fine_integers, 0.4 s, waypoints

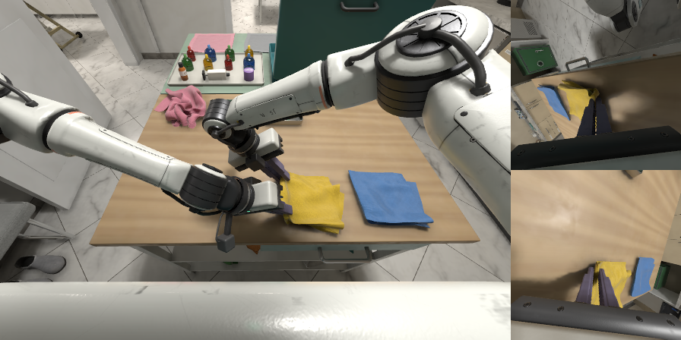R 439 -80 848, 0 -57 -82, 0 -82 57, 13. L 338 -80 847, 17 -63 -76, 13 78 -62, 3. Base. Head 0 55. Camera 142 0 1310, 57 0 -82, 0 -100 0
43903,-7974,84843,25359,51,26,1261,33818,-7977,84695,928,27709,-9804,346,0,0,0,-13,9616

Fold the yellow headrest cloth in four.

43903,-7963,84853,25271,52,26,2761,33831,-7978,84692,925,27710,-9794,1346,-6,3,0,-10,9614
